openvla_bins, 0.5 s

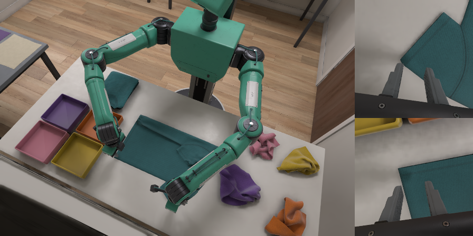R -289 162 1037, -4 50 87, 41 -78 47, 36. L -9 364 932, -5 50 86, 41 -78 48, 34. Base. Camera 1049, 4 -50 -86

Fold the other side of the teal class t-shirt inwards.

124 141 152 128 127 129 83 129 142 151 128 128 128 79 128 128 128
